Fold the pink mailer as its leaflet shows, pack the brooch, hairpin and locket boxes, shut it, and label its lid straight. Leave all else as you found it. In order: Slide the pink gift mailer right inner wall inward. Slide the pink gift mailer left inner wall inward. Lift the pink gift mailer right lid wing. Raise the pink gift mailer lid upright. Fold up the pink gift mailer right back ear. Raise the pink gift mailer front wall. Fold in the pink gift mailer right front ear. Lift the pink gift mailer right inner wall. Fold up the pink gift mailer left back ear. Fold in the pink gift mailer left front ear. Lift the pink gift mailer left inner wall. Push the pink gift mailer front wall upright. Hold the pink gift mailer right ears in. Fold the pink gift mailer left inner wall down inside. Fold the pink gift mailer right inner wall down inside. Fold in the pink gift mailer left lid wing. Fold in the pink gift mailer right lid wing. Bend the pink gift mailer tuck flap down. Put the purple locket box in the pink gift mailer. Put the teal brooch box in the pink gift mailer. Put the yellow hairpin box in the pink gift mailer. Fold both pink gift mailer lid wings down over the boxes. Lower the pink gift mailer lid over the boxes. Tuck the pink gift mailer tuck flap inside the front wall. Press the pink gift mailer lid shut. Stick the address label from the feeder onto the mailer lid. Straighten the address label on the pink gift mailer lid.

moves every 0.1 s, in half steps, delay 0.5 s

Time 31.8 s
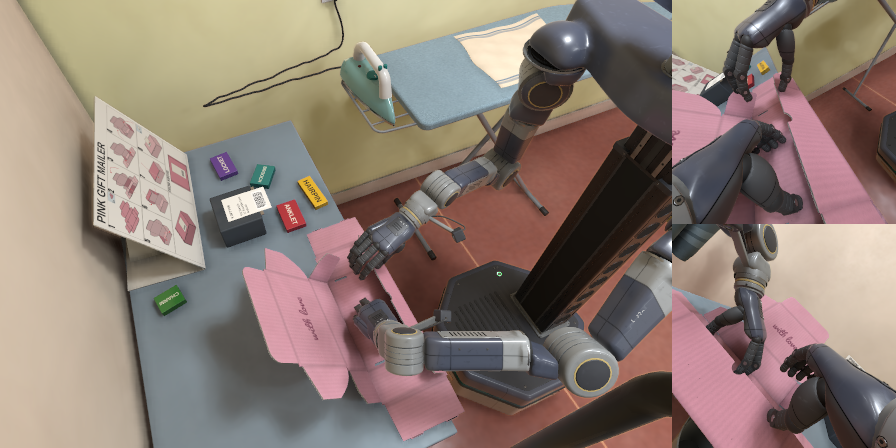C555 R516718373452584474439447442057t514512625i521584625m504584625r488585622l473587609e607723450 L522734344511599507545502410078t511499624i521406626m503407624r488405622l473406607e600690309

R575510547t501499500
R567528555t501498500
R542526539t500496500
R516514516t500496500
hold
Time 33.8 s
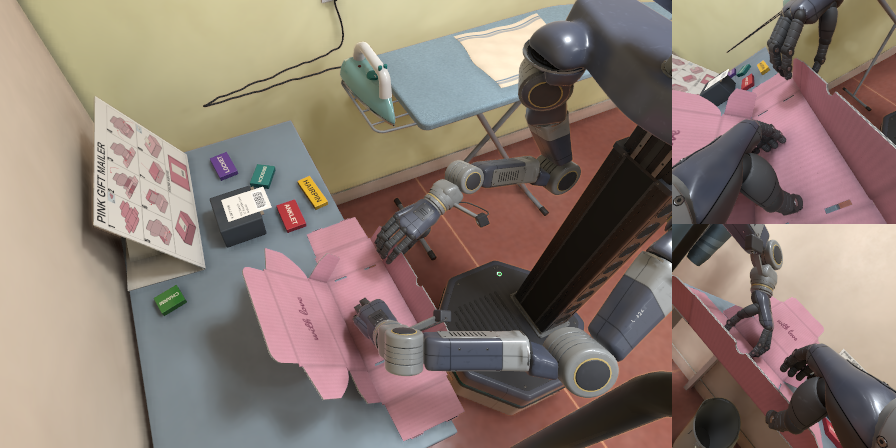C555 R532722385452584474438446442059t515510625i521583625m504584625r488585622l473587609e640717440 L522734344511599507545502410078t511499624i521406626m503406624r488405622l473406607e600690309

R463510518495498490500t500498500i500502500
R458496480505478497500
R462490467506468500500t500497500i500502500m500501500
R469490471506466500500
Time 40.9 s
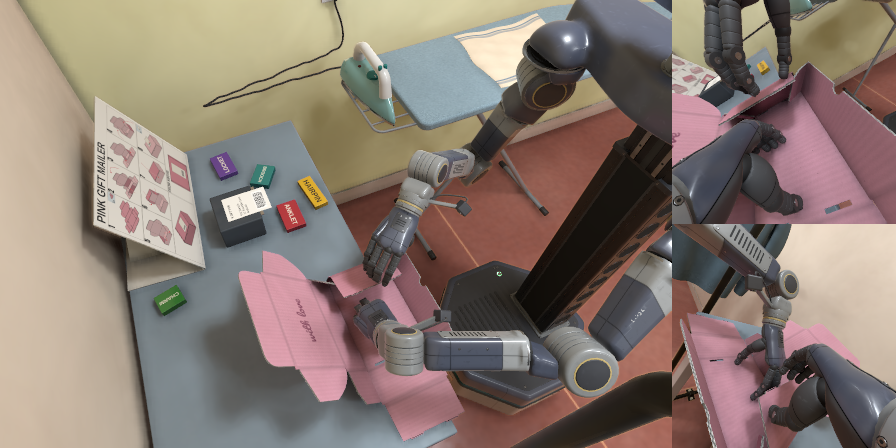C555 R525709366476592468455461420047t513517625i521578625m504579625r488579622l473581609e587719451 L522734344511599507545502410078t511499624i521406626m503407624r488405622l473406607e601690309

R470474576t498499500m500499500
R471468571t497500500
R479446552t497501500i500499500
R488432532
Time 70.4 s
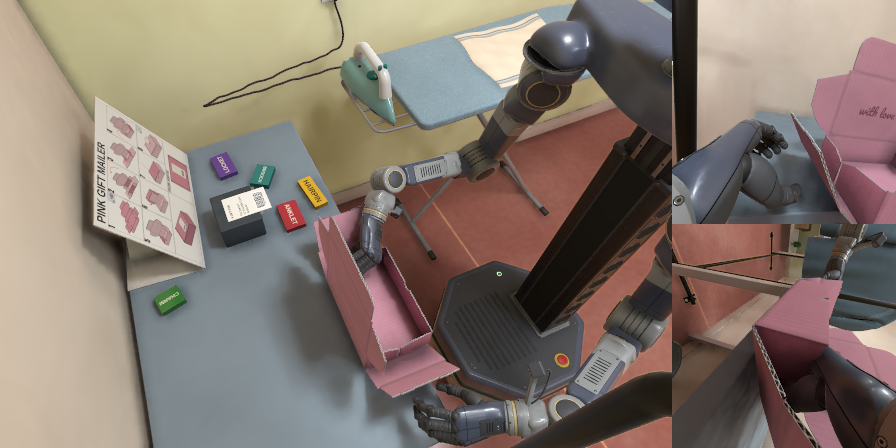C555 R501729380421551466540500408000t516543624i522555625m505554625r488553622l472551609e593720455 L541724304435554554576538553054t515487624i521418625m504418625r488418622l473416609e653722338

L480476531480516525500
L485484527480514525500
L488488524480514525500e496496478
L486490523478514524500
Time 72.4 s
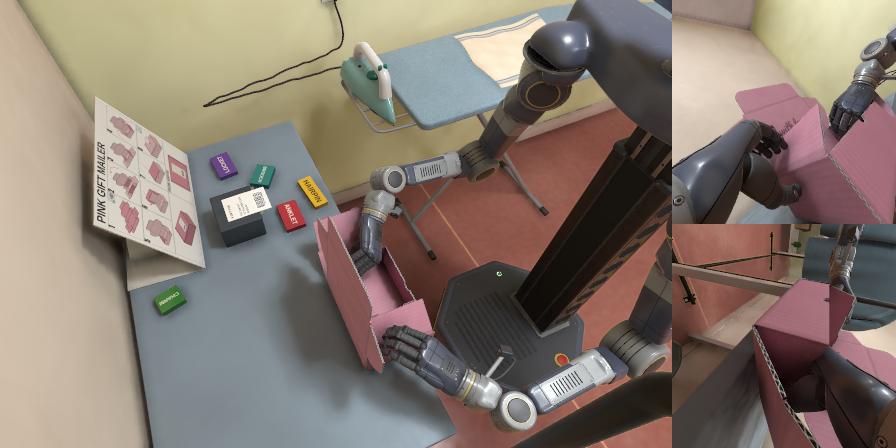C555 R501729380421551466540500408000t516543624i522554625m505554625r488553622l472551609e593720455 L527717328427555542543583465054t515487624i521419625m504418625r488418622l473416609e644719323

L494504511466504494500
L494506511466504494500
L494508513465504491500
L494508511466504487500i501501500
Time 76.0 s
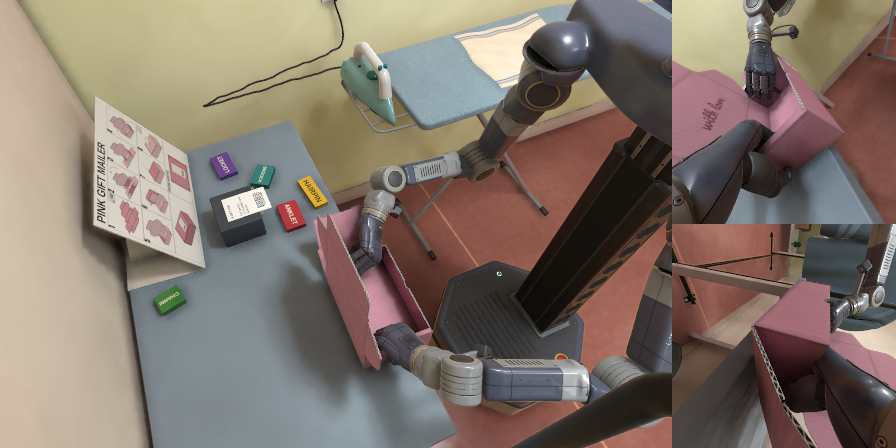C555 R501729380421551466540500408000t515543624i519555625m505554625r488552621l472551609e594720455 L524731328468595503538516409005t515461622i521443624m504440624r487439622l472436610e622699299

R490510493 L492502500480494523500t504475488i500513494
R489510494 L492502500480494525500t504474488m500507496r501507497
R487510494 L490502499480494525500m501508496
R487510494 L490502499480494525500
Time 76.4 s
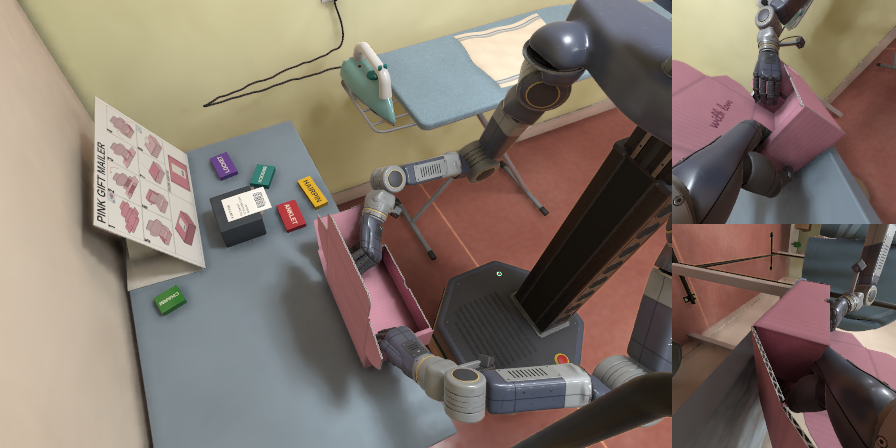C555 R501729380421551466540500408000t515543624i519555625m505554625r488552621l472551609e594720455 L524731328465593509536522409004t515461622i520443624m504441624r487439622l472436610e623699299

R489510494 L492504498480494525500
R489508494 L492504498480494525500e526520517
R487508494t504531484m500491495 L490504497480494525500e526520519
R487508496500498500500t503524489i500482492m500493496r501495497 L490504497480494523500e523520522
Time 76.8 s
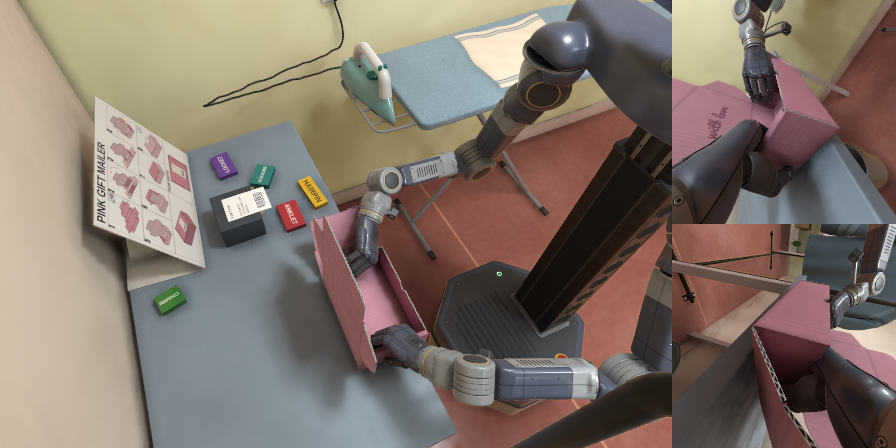C555 R498729379421551466540500408000t515543624i519555625m505554625r488552621l472551609e591720456 L521731327450586493536514408004t515461622i522444624m504441624r488439622l472437609e628703301

R488502498504500489500t501508497i500494498m500498499r500498499 L494510498487496515500e515514517
R489498501507504477500t500499500i501501500m500501500r500501500l500501500 L496518499e509510511
R491498501506504481500t501498500i501502500m501502500r500502500l500503500 L496526501r500504498l500501500e507510511
Rt501498500i500504500m501503500r500503500l500504500 L496530501t503471485m500506497r500504499e509510511
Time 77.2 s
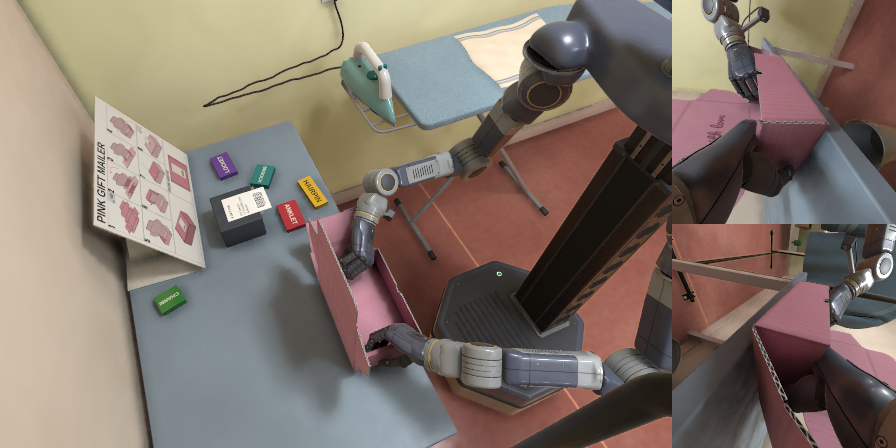C555 R496729378421551466540500408000t515543624i519555625m505554625r488552621l472551609e588719456 L519732326436574478538506408004t516461623i522443624m505441624r488440622l472438609e633708304

Rt501497500i500504500m500504500r500504500l500505500 L497528501
R499500497t500486499i501511500m500511500r500512500l500514500 Lt502478490i498510496m500504498r500503499
R499494497t500482499i501511500m499512500r500510500 L497526501494502511500t501492498i499504499m500502500r500501499
R501490498t499488500i501508500r500510500 Lt500501500i500499500m500499500r500499500l500499500
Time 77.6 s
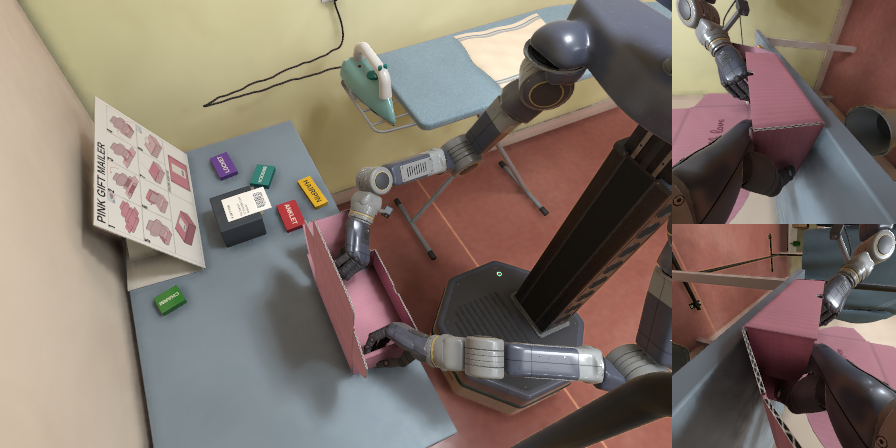C555 R494728378427561470538500407001t515540625i519556625m504555625r488554622l472552609e580715457 L518732325433569472541502409004t517462623i522444624m505442624r488441621l473440609e635710307

R500492500t500496500i501503500l500507500 Lt500502500i501498500m500498500r500498500l500498500
hold
Rt500501500
Li500501500m500501500
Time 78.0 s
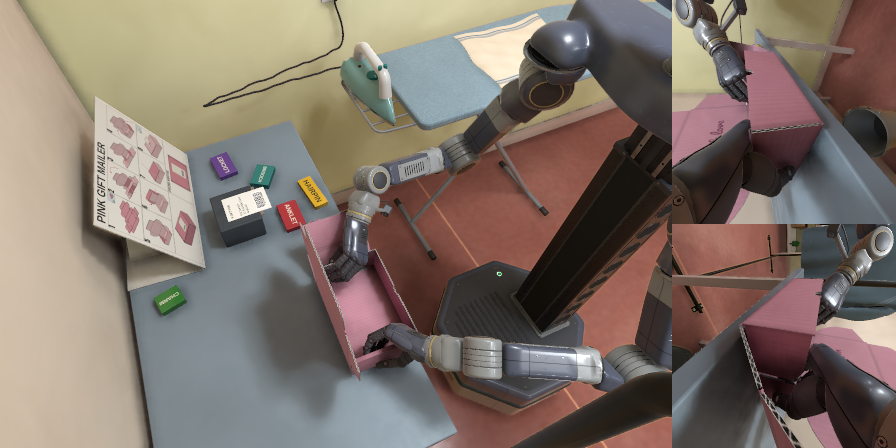C555 R494728378427562470538499407017t516532624i520564625m505563625r488562622l472562609e580715457 L518732325434570472541502409004t516462623i521443624m505441624r488440622l472440609e634709306

hold
hold
L500528500
L500534500
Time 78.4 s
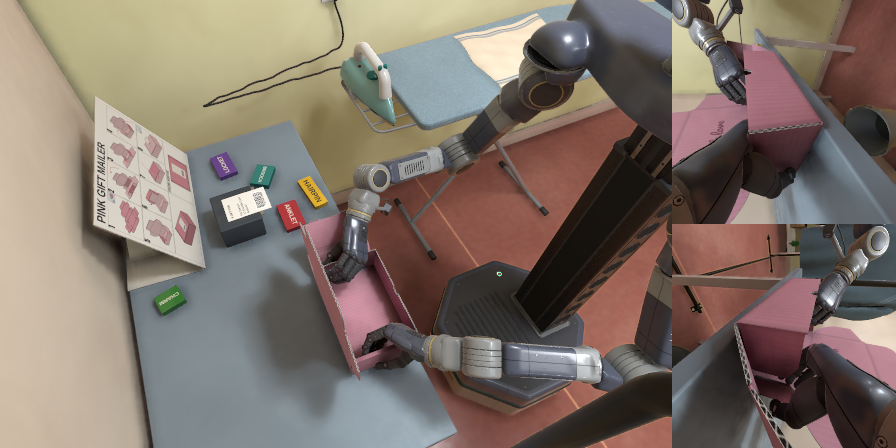C555 R494727378427562470538499407031t515524624i521569625m504569625r488569622l472571609e579715457 L517732325433568471541502409009t516465623i522441624m505439624r488439622l473438609e634710307

L500538500t501498500
L500542500t501498499
R499502497
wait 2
Lt501497499
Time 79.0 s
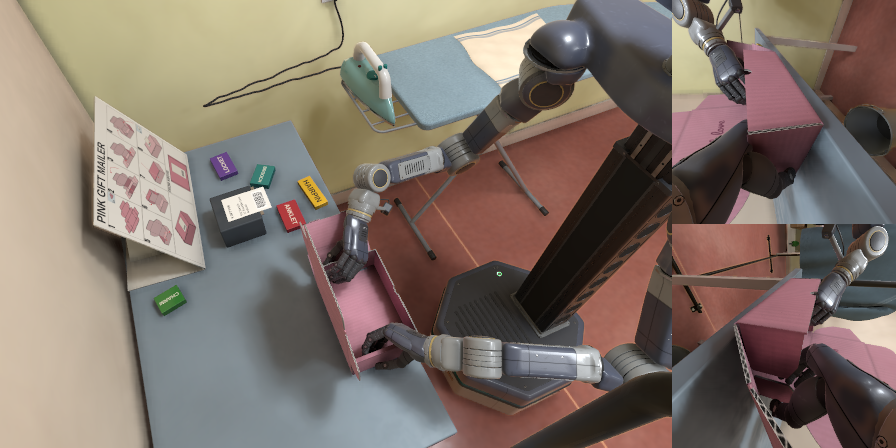C555 R494727378427562470538499407031t515524624i521569625m504569625r488569622l472572609e579715457 L517732325433568471541503409009t516465623i522442624m505441624r488438622l473438609e635710307

hold
hold
Lt501497499
Lt501496499
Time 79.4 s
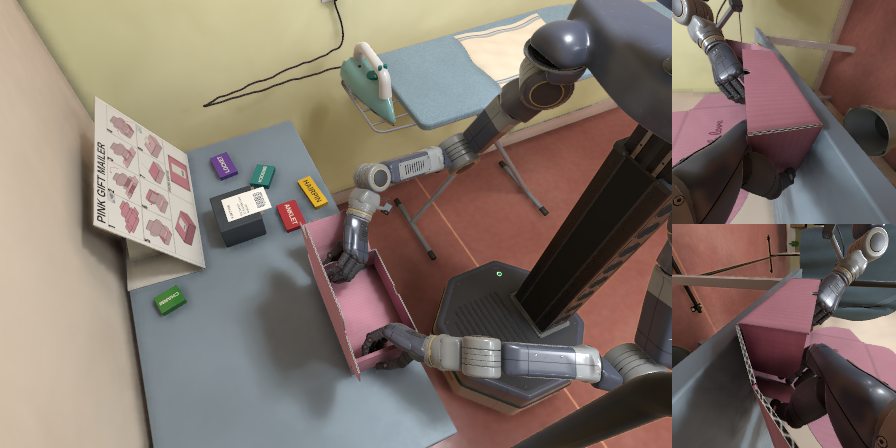C555 R494727378427562470538499407031t515524624i521569625m504569625r488569622l472572609e579715457 L517733325434569471542502409009t516465623i522442624m505441624r488438622l473438609e634709307

R497502497
Lt502495499
R497502497
hold
Lt502495498
R499498502501500498500t500496500i500505500m500504500r500505500l501505500 L500538500495504509500t500502501i499500501m499502501r500504500l500504500
R503482518496506486500t500488500i500512500m500512500r500512500l501510500 L497530501489504501500t499504501i499501501r500505500
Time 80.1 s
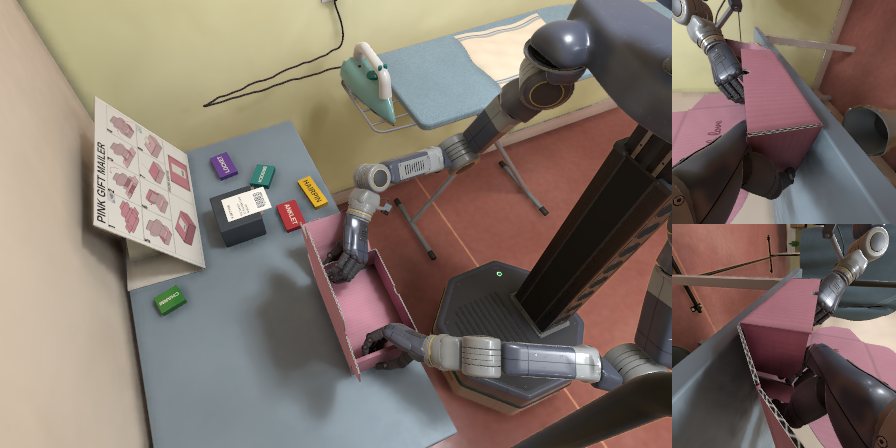C555 R494727378427562470538499407031t515524624i521569625m504569625r488569622l472572609e579715457 L517733325434569471542502409008t516465623i522442624m505441624r488438622l473438609e634709307

R506466533491514476500r500511500e497496516 L497522501485502495500t499504502i499502501m499503501r500505500l500505500
R508460536486518471500l500507500 L498516499489500501500t499503501i500504500m500499500r500505500l500505500
R511460533484516470500 L501514498494500505500i500504500m500498500r500505500l500505500
R512464527481516473500 Lt500498500i500501500m500501500r500501500
R512466523479516474500 Lt501485496i499506498m500505499r500503499
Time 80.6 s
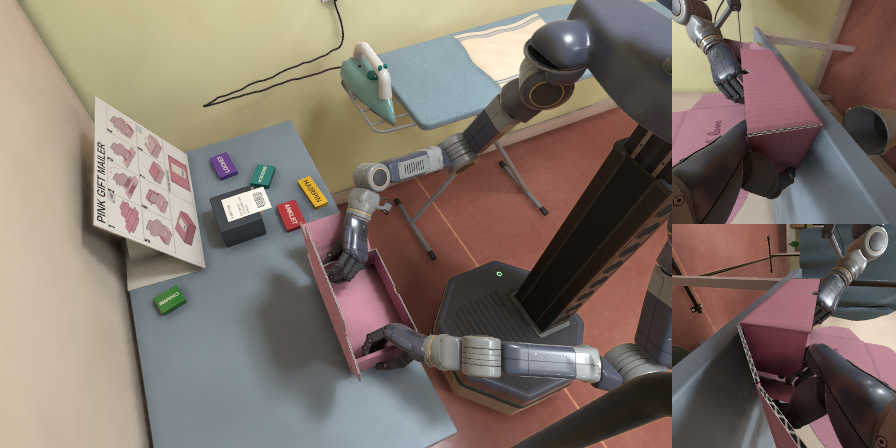C555 R494725380429564470536497407040t515520624i521575625m504574625r488575622l473577609e579715457 L517733326436570470541499409009t516466623i521442625m504442625r488441622l473441609e633709306

R512468523479514474500 Lt503472489i499512494m500509497r500504498
R510470522479516474500 Lt504466483i499518491m501509495r501506497l501502499
R509472524481520475500 Lt504468484m501508496
R509472524482522478500 L502514501t504467484i498518492m501509496
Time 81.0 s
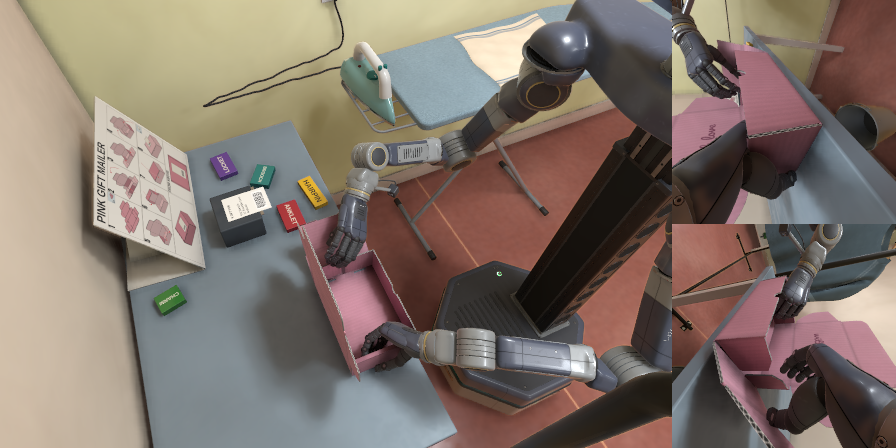C555 R496718386440574471523481405054t515513624i521581625m504581625r488581622l473584609e578714459 L517733326437570467541494409011t515469624i521445626m504441625r488445622l472446609e632708306

R509472524483524480500 Ll500501500
R509472526483524480500
R509472526484524478500 Lm500507496r500504498
R509474524482524478500
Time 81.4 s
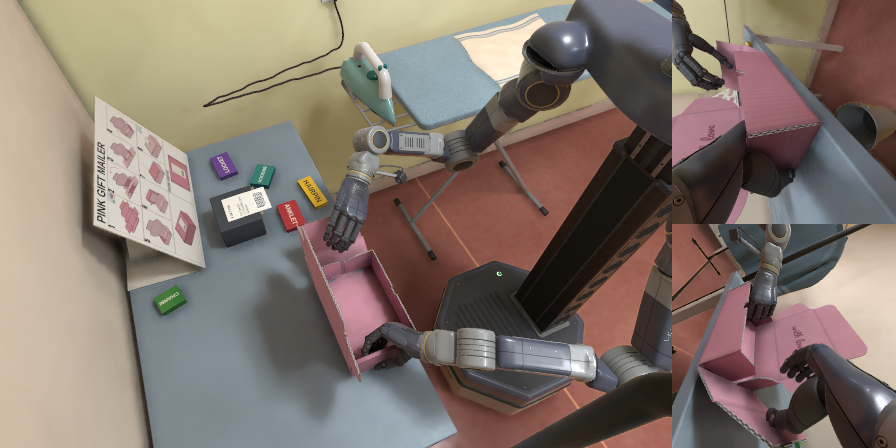C555 R499711391451580465505463407054t515512624i521581625m504581625r488581622l473584609e581715460 L517733325437570466541494409004t516464624i522446625m504445624r488446622l473447609e632708306

R507472523481524479500
R507472523483524480500
R510478522484524478500 Lm500507497l501502499
R510484522484524476500
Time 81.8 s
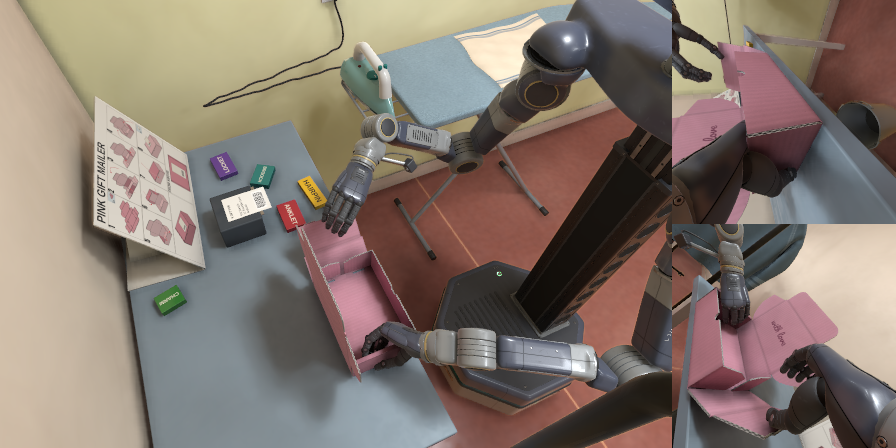C555 R501704398459583462479451416054t515512624i521581625m504581625r488581622l473584609e585717459 L516733325435569466542494409004t518465624i525447625m505446624r488446621l473447609e632709306

R509490519484522476500
R510496516484520476500
R508498515485522474500
R508498515486522472500
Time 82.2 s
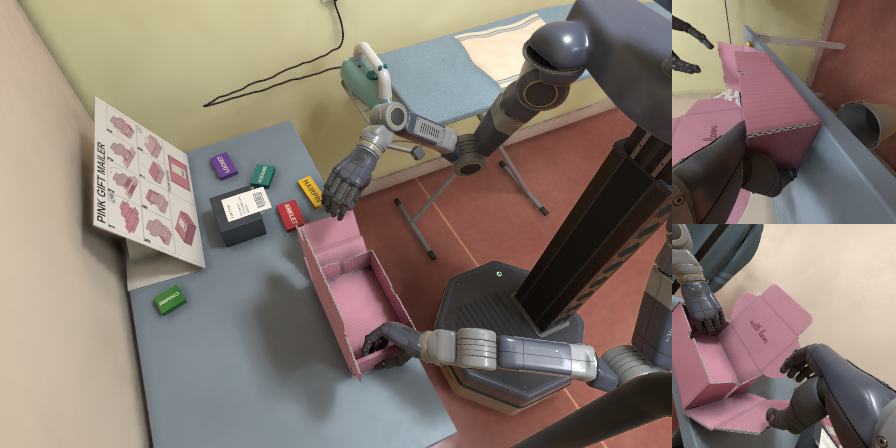C555 R503699402464584458458446427054t515512624i521581625m504581625r488581622l473584609e587718459 L516733325435569466542495409004t518465624i525447625m505446624r488446621l473447609e632709306

R508502513485520474500
R508504515485520474500
R506512521485522474500
R502524528485522474500 Lt501466483i495518491r501504498l500501500
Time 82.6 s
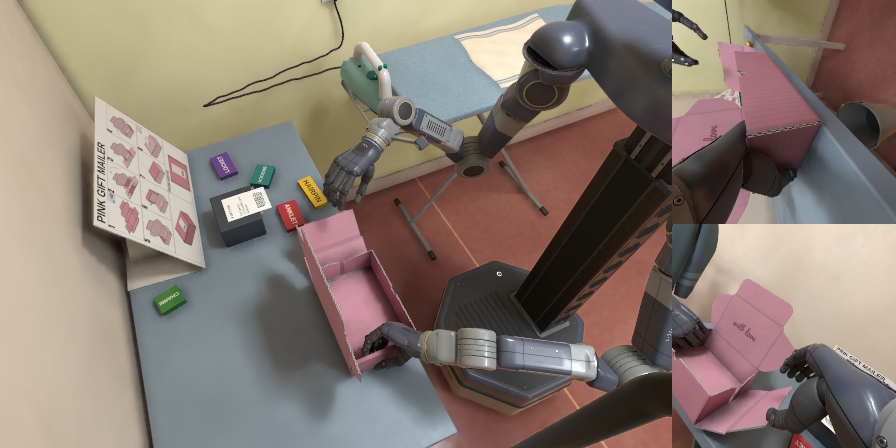C555 R505697406473584453437448443054t515512624i521581625m504581625r488581622l473584609e590719458 L516733325435569466542494409004t518465624i525447625m505446625r488446621l474448609e632709306

R496546541485520474500
R489568547485516474500
R492578533479512479500 Li499517492l502502499
R497576510474508483500
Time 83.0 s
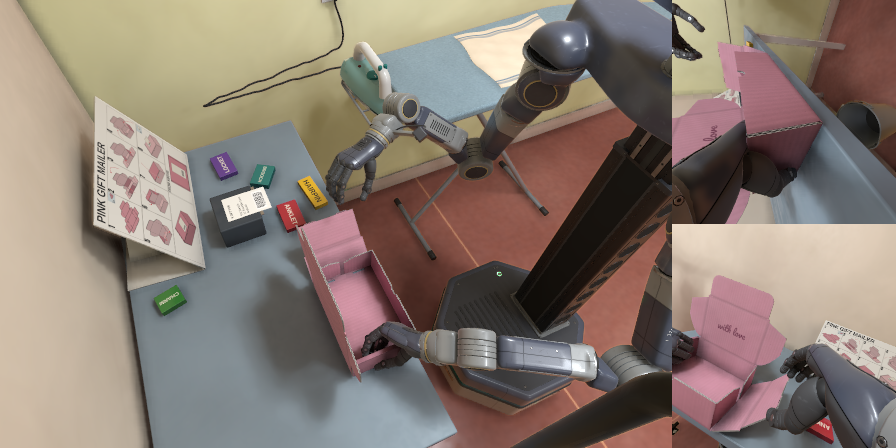C555 R507698410482583447419457461054t515512624i521581625m504581625r488581622l473584609e592720456 L516733325435569466541494409004t518465624i525447625m505446625r488446621l474448609e632709306

R493568483471502491500
R483554461468500501500 Li495518491r500503499l500501500
R463534444469504511500
R449516442474506517500
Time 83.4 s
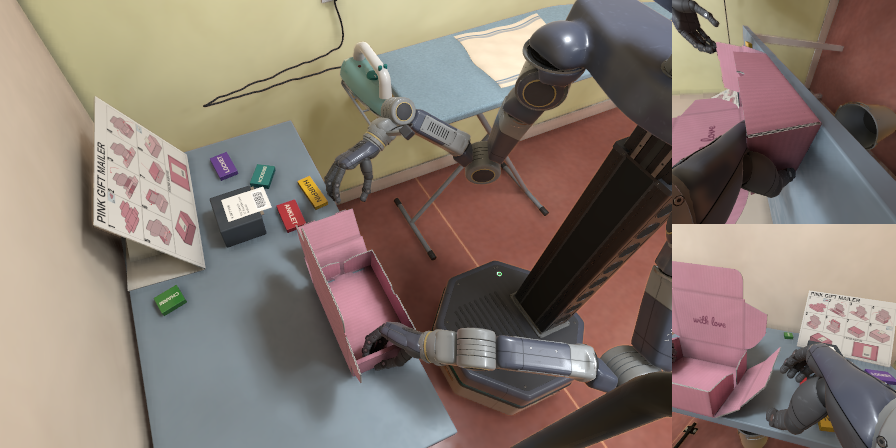C555 R506710418490579439407471478054t515512624i521581625m504581625r488581622l473584609e597721454 L517733325437570466541494409004t516465624i520446625m505446625r488446621l473447609e632708306

R463504463486504512500 Li500517492r501504498
hold
R501496498499502502500 Li502516493
hold
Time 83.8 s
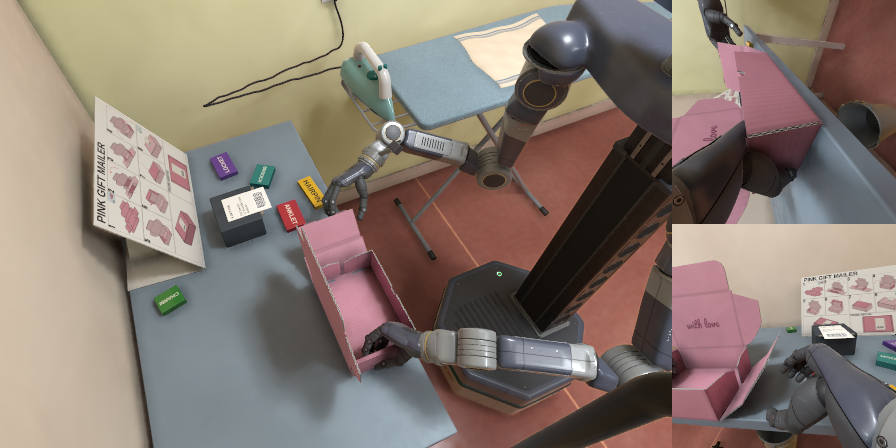C555 R503723413492562422405470486054t515512624i521581625m504581625r488581622l473584609e604723450 L516733325436569466542494409004t517465624i522447625m505446625r488446621l474447609e632709306

R500500500500500500500
R500500500
R501498498499498502500
R499486483500492513500 Lr500503499l500501499
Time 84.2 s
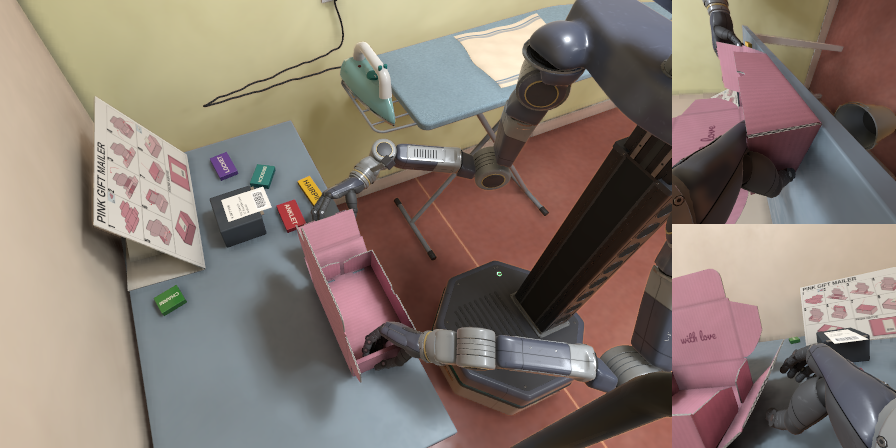C555 R496724406486554417407463492054t515512624i521581625m504581625r488581622l473584609e602722450 L517733326437570466541494409004t515465624i517447624m505446625r488446621l473447609e632708306

R496476467499484525500
R495474463499480529500
R496476465499482531500
R499482468499484531500e480496510 Lt503467484m500508496l499501500
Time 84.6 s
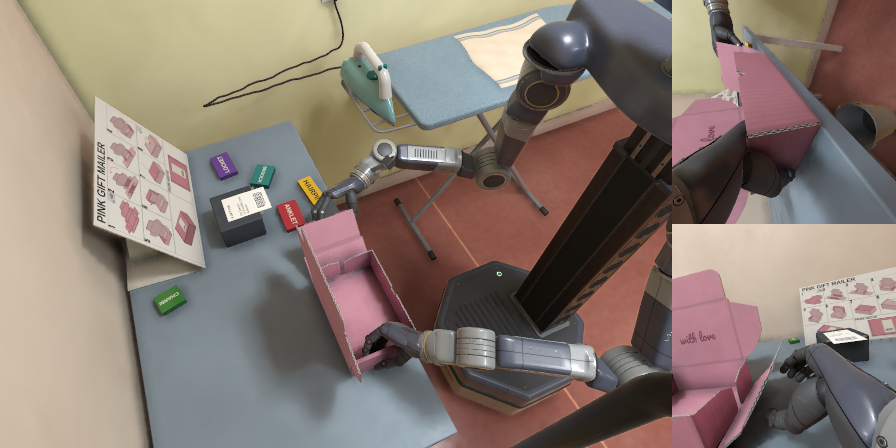C555 R496723406485554417408463492054t515512624i521581625m504581625r488581622l473584609e603722450 L517733325437570466541493409004t515465624i517447624m505446625r488446621l473447609e631708306

R505488472501486532500
R506490475502486534500
R505492470500486534500
R506496468501488532500
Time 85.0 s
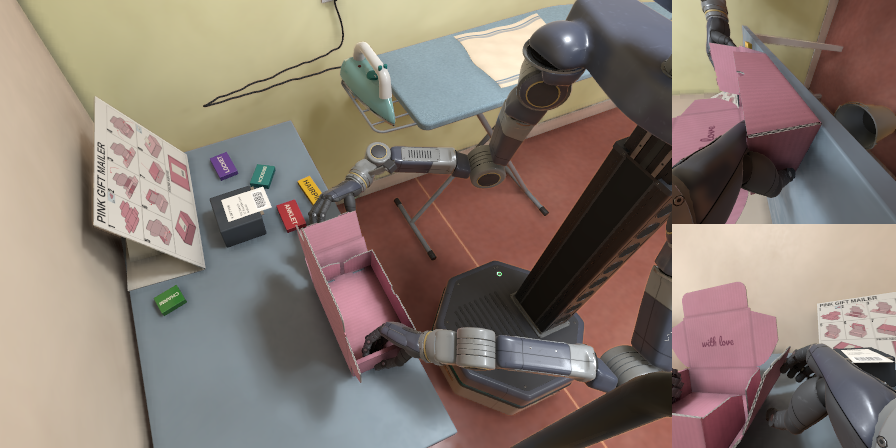C555 R495719399486551415417447482054t515512624i521581625m504581625r488581622l473584609e599722451 L517733325437570466541493409004t515465624i517446624m505446625r488446621l473447608e631708306

R508500467502488532500
R510504468502488534500 Lt502467483i503517492l500502500
R510504468502490534500
R508504467505490531500
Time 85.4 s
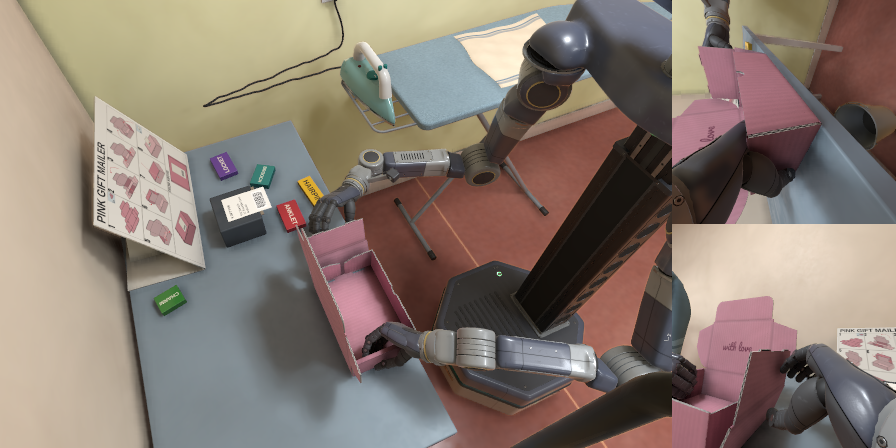C555 R496716393483547413436428473054t515512624i521581625m504581625r488581622l473584609e595721452 L517733325437570466541494409004t515465624i517446624m504446625r488446621l472448609e632708306

R507504471509490530500i501500500
R507502479517492526500
R507502485524492522500
R506500489527494521500
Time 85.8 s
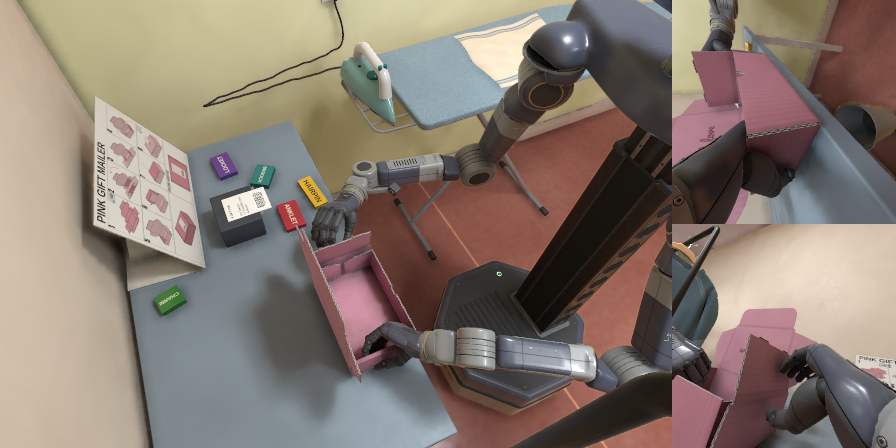C555 R497716386480543412459415468054t515512624i521581625m504581625r488581622l473584609e591720451 L517733325437570466541494409004t515465624i517447624m504446625r488446621l472448609e632708306

R506500487529494522500
R504502487529494520500
R504502487530496518500
R504502487530496518500e486492512
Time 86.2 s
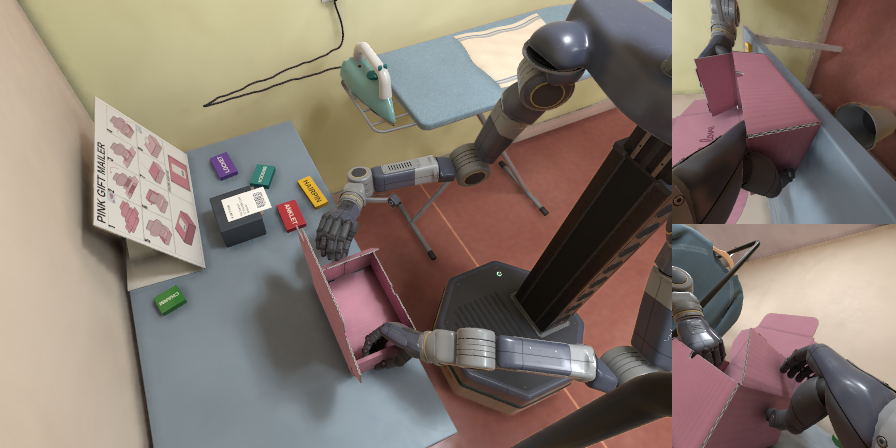C555 R499717381476546415480412457055t515512624i521582625m504581625r488581622l473584609e588719451 L517733325437570467541494409004t515465624i517447624m504446625r488446621l471448609e632708306

R504504487530496518500
R502506486531496516500
R502506486531496516500
R504506487533496517500i500499500
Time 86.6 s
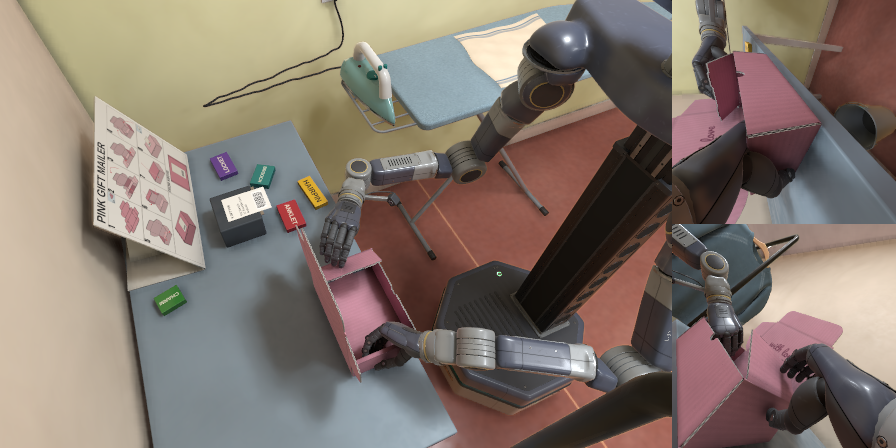C555 R499717379471560425496421439055t515512624i521581625m504581625r488581622l473584609e585718452 L517734326437570466541493409004t515465624i517447624m504446625r488446621l471448609e631708306

R502506488533496517500 Lt502467484i503518492r500502499l500501500
R502508488531496514500
R501508490532496512500
R499508489534498511500
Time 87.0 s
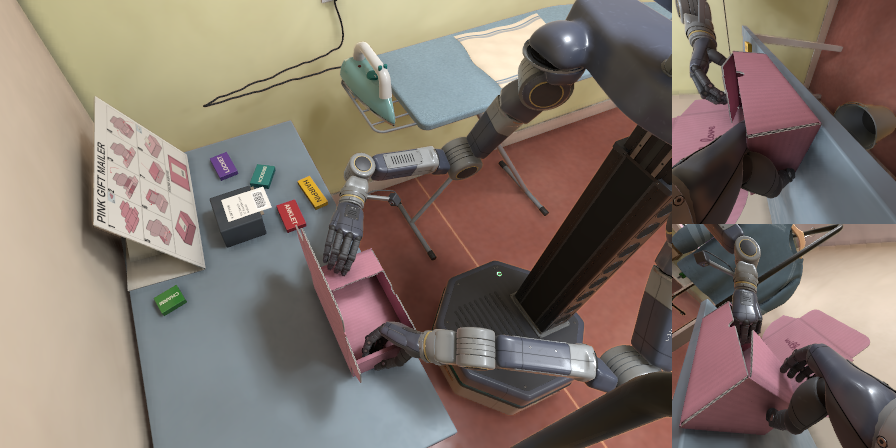C555 R499719376464571440507438422055t515512624i521581625m504581625r488581622l473584609e582716454 L517734326437570466541493409004t515465624i517447624m504446625r488446621l472448609e631708306

R499510491533498508500t500503500i500497500m500497500r500498500l500497500
R498516493529494501500t501512499i500494500
R495522496527492494500t501521497i500490499m500495499r500495500l500495500
R494526498526492489500t501516498i500493499m500497499
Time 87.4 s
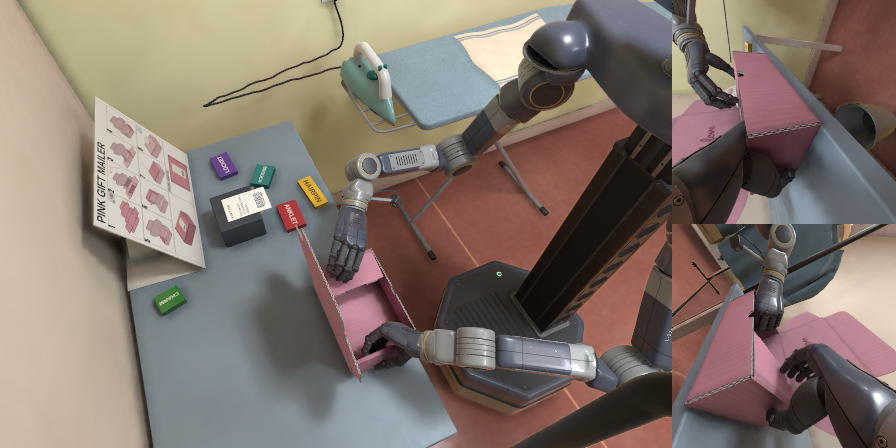C555 R500720375457579457516460410055t515512624i521581625m504581625r488581622l473584609e578715455 L517733325437570466541493409004t515465624i518447625m504446625r488446621l472448609e631708306

R497530497529492488500t502516498i500490499m500495500r500494500l500495500
R497532495529492488500t503515498i500489499m500495500r500494500l500495500
R497530495527494488500t503516497i500491499m500495500r500495500l500495500e460466487
R497524495523496488500t503518496i500492499m500495499r500495500l500495500
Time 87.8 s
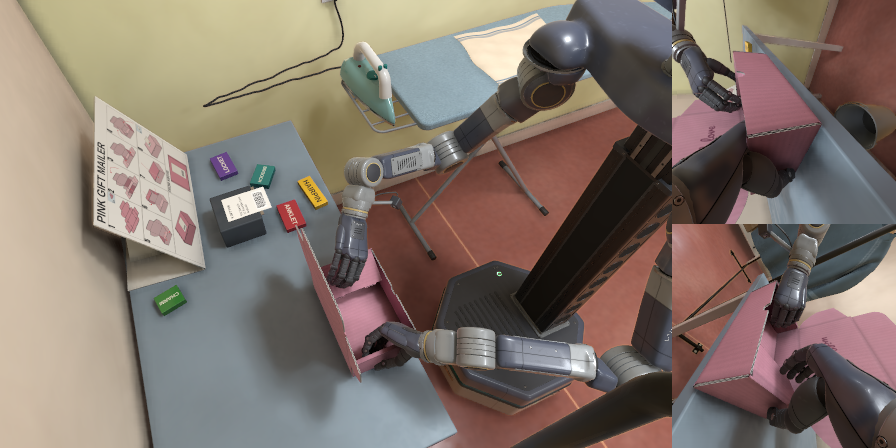C555 R499723374455586475521483404048t515516624i521578625m504579625r488580622l473581609e571711455 L517733325437570466541493409004t515465624i518447625m504446625r488446621l472448609e631708306

R499516496518498491500t503519495i500494499m500495499r500496500l500495500
R501512496510498495500t503520495i500494499m500495499r500496500l500496500
Rt503520495i500494499r500497500l500497500
Rt503515496i500495499 Lt501467484m501507497r500501500l499501499
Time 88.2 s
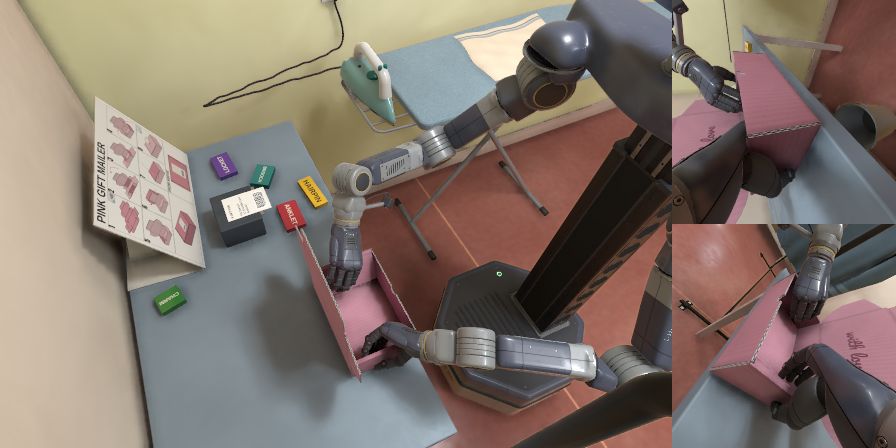C555 R497729375463593493525502403033t514524623i521569624m504573625r488572622l473575609e561704452 L517733325437570466542493409004t515465624i518447625m504446625r488446621l472448609e632708306

R504510495t502510498i500498500m500501501
Rt502509498r500499500
R503508497t503514496i500495499m500499500
R503508499t503518495i500493499m500498499
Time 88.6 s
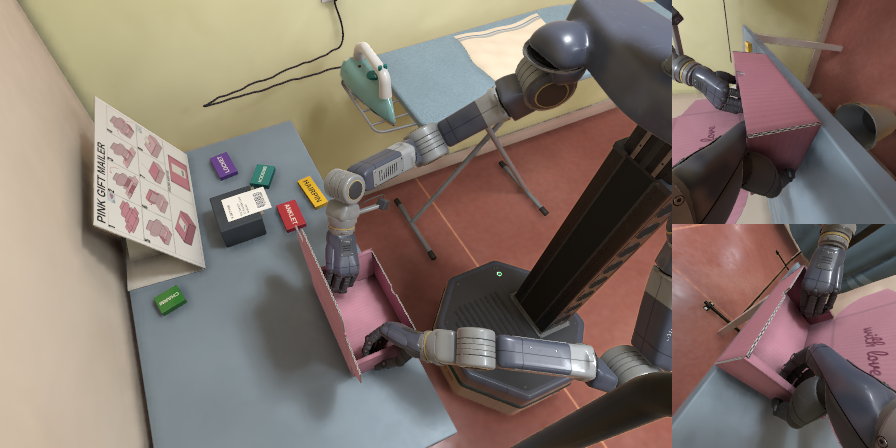C555 R497731376467594503527512404024t514528623i520565624m504567624r488567622l472569610e555698450 L517733325437570466542493409004t515465624i518447625m504446625r488446621l472448609e632708306

R502506501496500499500t504527491i500489497m500495498
R501506503495498496500t504527490i500488496 Lm500508496r500502499l500502500
R500506506489498494500t504529489i500485495m500493498r500498500l500497500
R500504506485498493500t504529489i500484495
R500504506482496492500i499482495m500492498r500495498
R500502506480496491500t505529488i499481494m501491497r500493498l500498500
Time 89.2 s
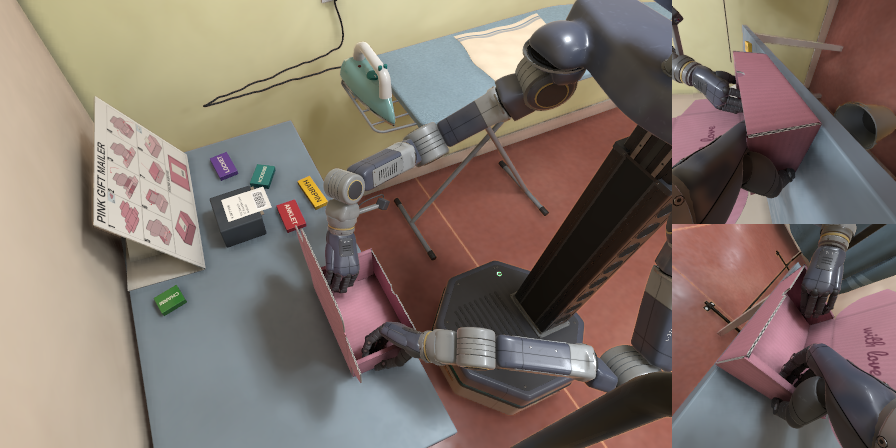C555 R497731376467595503527512404024t515528623i520566624m504567624r488565622l472568610e555698450 L517733325437570466542493409004t515465624i518447625m505446625r487446621l471448609e631708306

R501500503478498491500i499481494m501490497l500498500
R503498499477496493500t504525489i500483494m500491497l500497500
R505498497477496493500t504523490r501495498l500497500
R505498497480498491500t504524489m500494498r501495498l501497499
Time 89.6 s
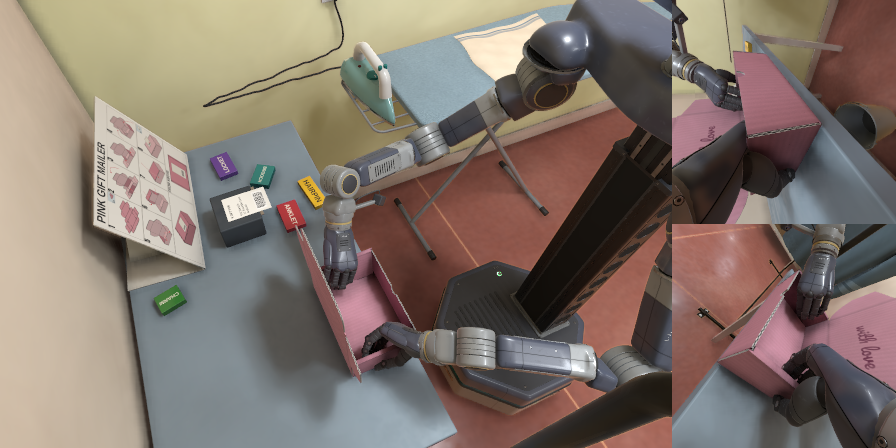C555 R496731377472596492529501404017t515534622i521564624m504565624r487565622l472565610e557700451 L517733325437570466542493409004t515465624i518447625m504446625r487446621l471448609e632708306

R505496497485498495500l501496499
R505496497488498498500
R506500495493502510500t505524489l500496499
R506502494497504524500
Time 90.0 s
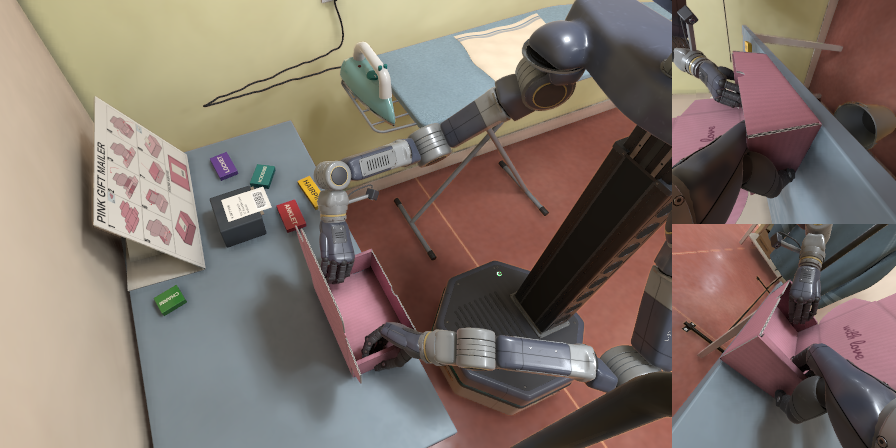C555 R496731378477595479531487406005t515539621i520557623m504559623r487561621l472563610e558701452 L517733325437570466542493409004t515465624i518447624m504446625r487446621l471448609e632708306

R508500494497506530500l501496499 Lt500467484m500506497r500501500l501501499
R508502496498506533500
R508504496498506533500
R508504496498506533500t504524490 Ll501503499
